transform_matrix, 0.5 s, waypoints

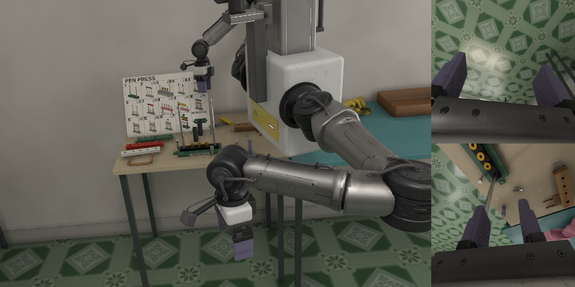R 118 -589 1036, 1 8 -100, -61 -79 -7, 42. L 340 420 1048, 0 0 -100, 0 -100 0, 94. Base. Camera 545 1091 1628, -23 -86 -45, -95 30 -8
right matrix: 0.794 -0.608 0.008 0.118 -0.607 -0.791 0.082 -0.589 -0.043 -0.070 -0.997 1.036; gripper: 0.042
left matrix: 1.000 0.000 0.000 0.340 0.000 -1.000 -0.001 0.420 0.000 0.001 -1.000 1.048; gripper: 0.094
base: 0.000 0.000 0.000

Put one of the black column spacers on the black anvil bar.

right matrix: 0.843 -0.322 0.431 0.098 -0.340 -0.940 -0.036 -0.633 0.416 -0.116 -0.902 0.986
left matrix: 1.000 0.001 0.000 0.340 0.001 -1.000 0.000 0.420 0.000 0.000 -1.000 1.049
